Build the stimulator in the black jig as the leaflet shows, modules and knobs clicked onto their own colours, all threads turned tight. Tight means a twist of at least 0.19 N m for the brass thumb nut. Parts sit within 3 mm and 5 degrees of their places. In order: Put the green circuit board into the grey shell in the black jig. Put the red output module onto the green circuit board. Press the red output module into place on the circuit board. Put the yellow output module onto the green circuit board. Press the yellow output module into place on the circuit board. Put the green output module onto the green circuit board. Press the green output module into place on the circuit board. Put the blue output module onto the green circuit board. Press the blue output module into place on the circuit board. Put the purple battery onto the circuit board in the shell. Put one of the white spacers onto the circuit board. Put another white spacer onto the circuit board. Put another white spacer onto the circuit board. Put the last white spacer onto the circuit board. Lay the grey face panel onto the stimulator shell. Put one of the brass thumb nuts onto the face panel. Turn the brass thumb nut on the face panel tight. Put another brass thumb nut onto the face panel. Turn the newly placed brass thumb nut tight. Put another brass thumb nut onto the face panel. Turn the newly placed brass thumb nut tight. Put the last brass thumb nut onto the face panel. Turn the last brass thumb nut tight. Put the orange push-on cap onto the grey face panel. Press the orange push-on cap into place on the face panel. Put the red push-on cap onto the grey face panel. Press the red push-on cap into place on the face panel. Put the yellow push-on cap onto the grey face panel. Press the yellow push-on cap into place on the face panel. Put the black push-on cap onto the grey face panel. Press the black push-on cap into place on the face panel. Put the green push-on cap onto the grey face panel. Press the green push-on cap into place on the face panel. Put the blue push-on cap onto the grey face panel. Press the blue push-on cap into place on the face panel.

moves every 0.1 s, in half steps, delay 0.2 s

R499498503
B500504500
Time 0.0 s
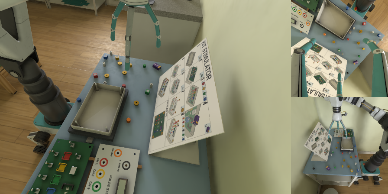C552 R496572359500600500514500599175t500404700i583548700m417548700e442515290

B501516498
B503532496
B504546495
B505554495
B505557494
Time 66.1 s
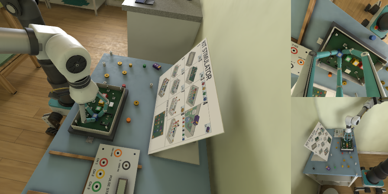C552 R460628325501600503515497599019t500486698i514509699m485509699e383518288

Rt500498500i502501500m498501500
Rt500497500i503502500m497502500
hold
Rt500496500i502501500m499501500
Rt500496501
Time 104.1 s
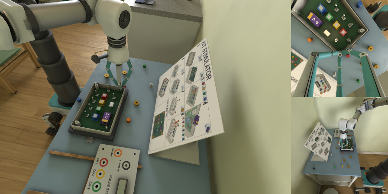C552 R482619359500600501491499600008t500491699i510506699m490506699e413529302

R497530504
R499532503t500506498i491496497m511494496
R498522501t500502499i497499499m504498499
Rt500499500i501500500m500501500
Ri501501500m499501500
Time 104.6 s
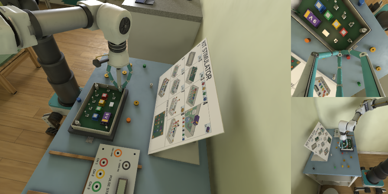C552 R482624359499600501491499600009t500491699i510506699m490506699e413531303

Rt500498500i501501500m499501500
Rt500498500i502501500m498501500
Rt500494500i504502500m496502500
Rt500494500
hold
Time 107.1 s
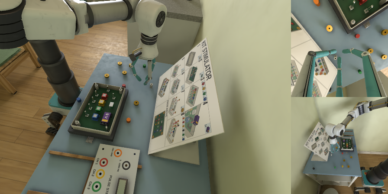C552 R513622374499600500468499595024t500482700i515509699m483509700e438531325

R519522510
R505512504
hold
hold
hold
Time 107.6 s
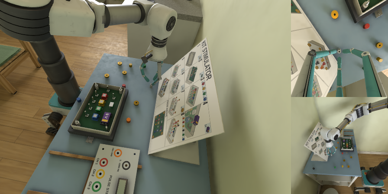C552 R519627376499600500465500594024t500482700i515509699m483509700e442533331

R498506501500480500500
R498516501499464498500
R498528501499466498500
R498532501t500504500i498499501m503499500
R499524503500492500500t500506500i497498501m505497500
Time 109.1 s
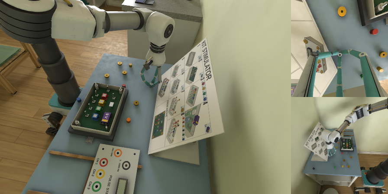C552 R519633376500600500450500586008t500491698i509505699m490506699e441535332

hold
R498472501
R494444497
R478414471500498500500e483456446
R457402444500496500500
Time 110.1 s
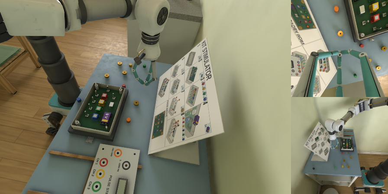C552 R506615357501600500447500585008t500491698i509506699m489506699e428525311

R401496364500494500500e383464419
R402496366500494500500
R403498368
R410500380499496503500
R423500396
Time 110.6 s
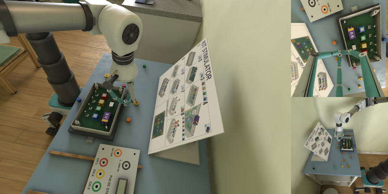C552 R486615329501600501444500583008t500491698i509506699m489506699e403519294

R443502422t500508498m515492494
R459504445498498501500
R474504468
hold
hold
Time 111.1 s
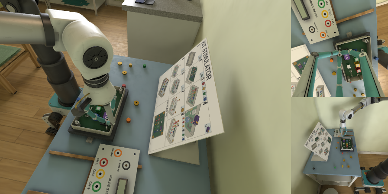C552 R475616312500600500442500582008t500491699i509506699m489505699e390515289

hold
R499498503
hold
R498498501
R497500499501500497500
R497502499
R497504499
R498506501
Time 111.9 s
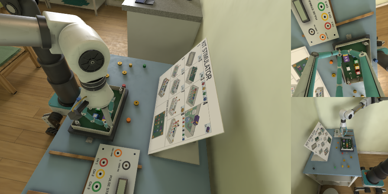C552 R474616311500600500442500582008t500491699i509506699m489505699e389514289

R499510503
R499512503
hold
hold
hold
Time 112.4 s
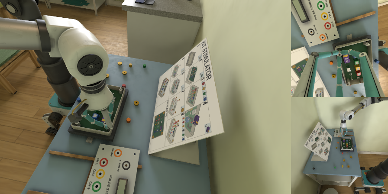C552 R474618311501600500442500582008t500491699i509506699m489506699e389515289

hold
R499508503
R499518503
R497528504
R498530501t499506498i491495496m512495495
R498522501t500502500i497498499m504498499
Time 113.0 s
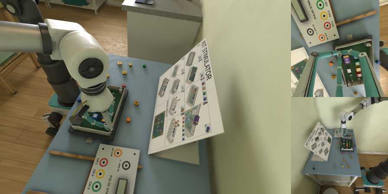C552 R474621311500600500442500582008t500491699i509506699m489506699e390516289

Rt500499500i501500500m499500500
Rt500499500i501501500m499500500
Rt500498500i501501500m498501500
Rt500497500i502501500m498501500
Rt500492500i504502500m496502500
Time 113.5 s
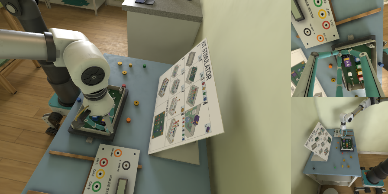C552 R474625311501600500442500582012t500490699i511507699m488507700e390518290

Rt500491501i504502500
Rt500490501m499501500
Rt500492501
Rt500492501i501500500
Rt500492502
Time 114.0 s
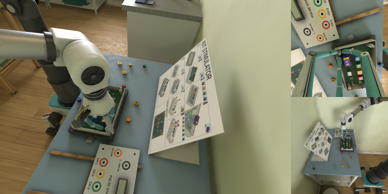C552 R474624311501600501442500582021t500485698i515509699m484509700e390518290

R498498501
hold
hold
R500488500500516500500t500499501
R502480495500534500500t500495501i504502500m496502500
R509472482500562500500t500492500i508505500m492505500
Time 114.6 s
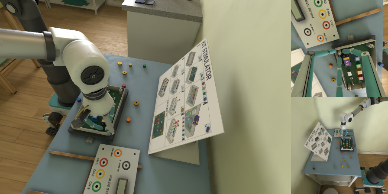C552 R474624311501600500442500582025t500479700i515509699m485509700e390517290

R513470468500582500500t500495499e504490498
R517476459500598500500i505503500e506492499
R518482457500606500500e507496501
R518488457500610500500t500501500e508502503
R516490458500610500500e511504503
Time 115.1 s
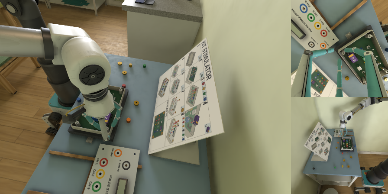C552 R476620305501600500489500599042t500472699i523514700m477514700e391516289

R517492459500610500500e514506504
R515494460498610501500e516506505
R516496462498610501500
R516496462500610500500
R514496463500610500500
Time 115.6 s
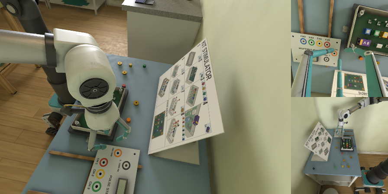C552 R480619296500600500563500578042t500473700i524514700m477514700e393517290

R514496463500610500500
R514496463500610500500
R514496463497612499500
R514498463497612499500e520506508
R514498463498610501500
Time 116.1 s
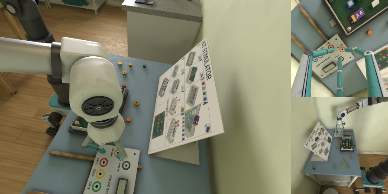C552 R484618288500600500599500511042t500473700i524514700m477514700e396519291

R516498462500610500500
R518496461500610500500
R517498459499610498500
R516498458497610499500
R515500456497610499500e533508514
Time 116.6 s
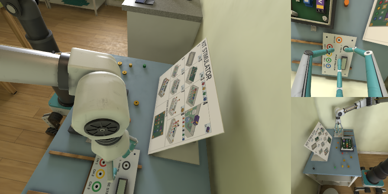C552 R487619279499600500577501437042t500473700i524514700m477514700e400520293

R517502455500606500500
R518504457500596500500
R516506462500584500500
R510510472497564499500
R505510484497546499500
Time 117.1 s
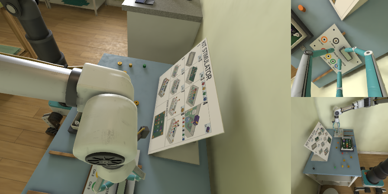C552 R491620270499600501513501401042t500473700i524514700m477514700e407522297

R501508493497528499500
hold
hold
R497496504500500500500
hold
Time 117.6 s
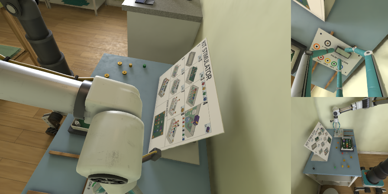C552 R493622266499600500486500401042t500473700i524514700m477514700e409524298

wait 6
R495516503
R493536504499500498500
R493550504
R495546503
R495532503
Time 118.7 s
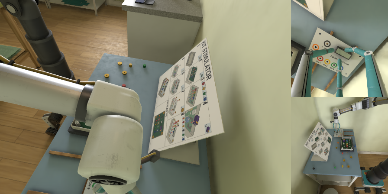C552 R493627267500600500487500401042t500473700i524514700m477514700e410526299

R497514504
hold
Rt500503500i498498500m503498500
Rt500508500i493496500m505497500
Rt500510500i491495500
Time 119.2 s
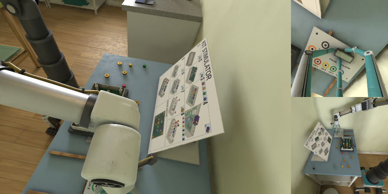C552 R492631267500600500487500401041t500473700i524514700m477513700e411528301

Rt500505500i495498500m505497500
Rt500503498i494497497m508495497
Rt500510496i484491494m519489493
Rt500519493i474485489m528484488
Rt500521493i472485489m529485488
Ri472486488
hold
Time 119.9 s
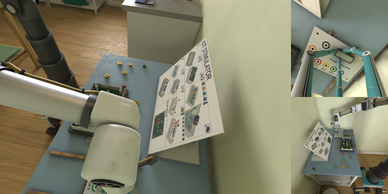C552 R492631266500600500487500401028t500481698i519510699m481510699e411528301

Rt500518494m529485488
hold
hold
R497476504
R497454504
R496420509i472487489m530486488
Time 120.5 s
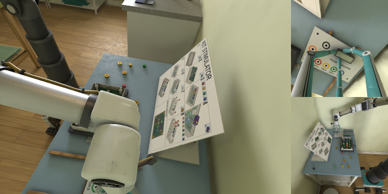C552 R492631267500600500487500401027t500482698i518510699m481510699e410528300

R491400521e469456471
R478404548e452454464
R464426578
R452456602
R446478617501502502500
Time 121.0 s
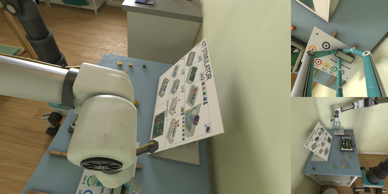C552 R490615272501600500487500401027t500482698i518510699m481510699e401520294

R445490622i471487488m530486487
R444496625
R444496625500502500500
R444498625
R445496622503502501500
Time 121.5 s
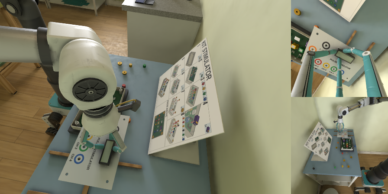C552 R479612296500600499486499401027t500482698i518510699m481511699e389517289

R446498617503502501500t500517494i471488488m531487487e479496495
R451500605e489494497
R459504589e493502499
R470508568e496506500
R478512548
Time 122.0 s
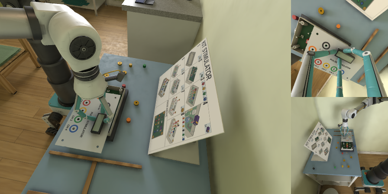C552 R469613319501600500484500401027t500483698i518511699m482511699e385517288

R487508527
Rt500516495i469488488m531487487
hold
hold
Ri470489488
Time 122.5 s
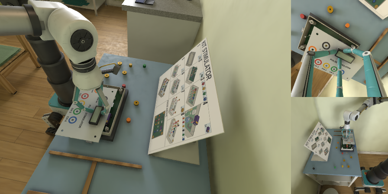C552 R466615325500600500484500401027t500483698i518511699m481511699e385518289

hold
R498498501
Rt500515495m531488487
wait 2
R509500518496502502500
R518504534496502505500
R530506552494500506500
R533508559494500506500
R529506555t500514496m532488487
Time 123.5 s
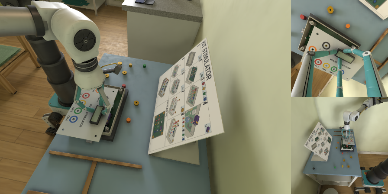C552 R468616328499600499484499401027t500483698i518511699m481512699e390521290

R522506545496500502500
R512506527
R506508515
R501512506
R497514504
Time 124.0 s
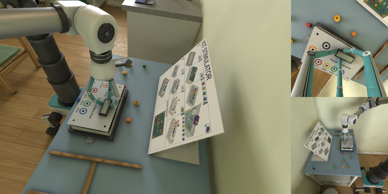C552 R473618336497600496484496401027t500483698i518511699m482512699e398526294

R497510504
hold
hold
Rt500513497i469489488m532489487
hold
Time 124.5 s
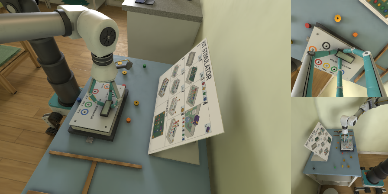C552 R473620337497600496484496401027t500483698i518511699m482512699e398527295

hold
R499502503
R499508503
R499512503
R498512501
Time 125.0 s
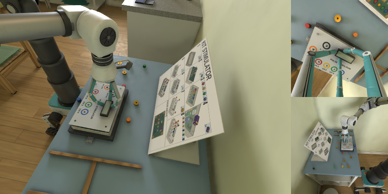C552 R473621337497600496484496401028t500483698i518511699m482512699e398527295

R498508501
hold
hold
Rt500509497i476492491m525491491
Rt500503499i492497498m509497498
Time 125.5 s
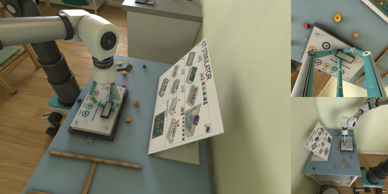C552 R473623336497600496484496401028t500483698i518511699m482512699e398528295

Rt500499500i501500500m499500500
Rt500499500i501500500m499501500
Rt500498500i501501500m499501500
Rt500498500i501501500m499501500
Rt500497500i502502500m498502500
hold
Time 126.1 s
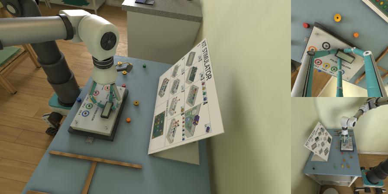C552 R473623336497600496484496401036t500479699i522513699m478514700e398528295

Rt500497500i501501500m499500500
Rt500497501i500499500
hold
Rt500498501m500499500
hold
Rt500498500
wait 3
R499484503503484496500
R502470504506466494500t500501500i498499500m502499499
R515462508509442495500t500505499i494496499m507496498e497474490
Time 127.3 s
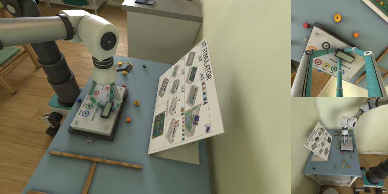C552 R473623336497600496484496401039t500474699i522513699m477513700e398528295

R531466515505420497500t500512497i485491495m517490495e521480500
R548478522502406499500t500501500i498499500m502499500e540490511
R554490526500398500500i505503502m495503502e551498519
R555494527500394500500
R553496524500394500500t500498501
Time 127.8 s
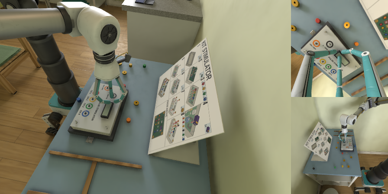C552 R479618339500600500532500405021t500480698i514508697m487508697e402525295

R552496525500392500500i501501500
R551498523500392500500
R550498526500392500500
R549498524500394500500e546492523
R552498525499394498500
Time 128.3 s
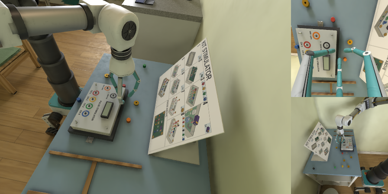C552 R490617343500600500589500454034t500476700i520512700m480512700e412525301

R551500523499394498500
R540518520500394500500
R525536514500398500500
R514548509500408500500
R505548504501420497500
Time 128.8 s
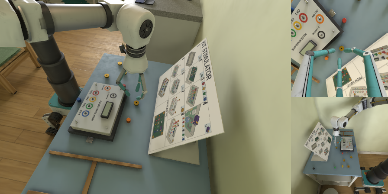C552 R500619348500600500596500527034t500476700i520512700m480512700e422525306

R499542503500438500500e506508508
R498534501500454500500e506504506
R498520501500474500500
hold
R497500504499496498500
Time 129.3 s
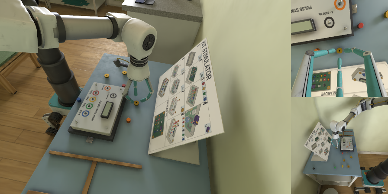C552 R501629348500600500572500569034t500476700i520512700m480512700e423527308

hold
hold
R499498503500500500500
hold
hold
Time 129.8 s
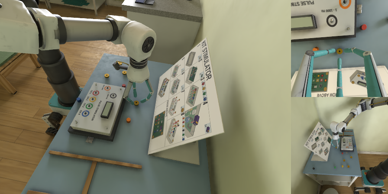C552 R501629348500600500570500572034t500476700i520512700m480512700e423527308

R499500503500476500500
R497500504500450500500
R497502504500422500500
R497504504500406500500
R499508503500402500500
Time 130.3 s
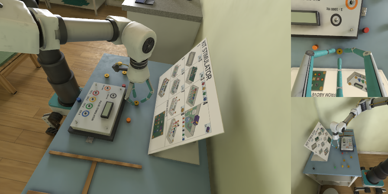C552 R501630349500600500552500585034t500476700i520512700m480512700e424527308

R498512501498410501500e509492504
R496522502498438501500
R496526502500466500500t500503500i497498500m503498500
R496522502t500505500i496497500m504497500
R498512501t500505500i496497500m504497500
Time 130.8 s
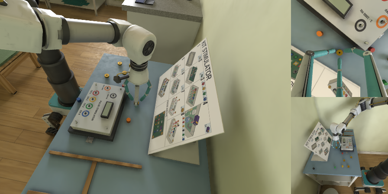C552 R501634349499600500500500600033t500477700i520512700m480512700e425526309

Rt500505500i496497500m505497500
Rt500502499i497499499m503499499
Rt500508498i490495497m510495497
Rt500512496i485492494m515491494
hold
